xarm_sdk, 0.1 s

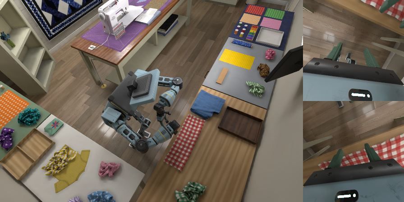R 517 -57 100, -13 2 -99, 18 98 0, 66. L 403 22 96, 27 -6 -96, 7 -99 8, 67. Base. Camera 768 -647 1576, -33 46 -82, 87 49 -8
right.set_servo_cartesian([517.3, -57.3, 99.7, 180.0, -7.7, 169.5])
right.set_gripper_position(512)
left.set_servo_cartesian([402.6, 22.0, 96.2, 175.5, -15.1, 5.0])
left.set_gripper_position(515)
base.move(0.0, 0.0, 0.0)

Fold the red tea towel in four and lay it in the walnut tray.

right.set_servo_cartesian([519.4, -37.6, 98.6, 180.1, -11.1, 174.5])
left.set_servo_cartesian([393.1, 1.2, 95.3, 178.0, -14.4, 0.9])
base.move(0.1, 0.0, 0.0)
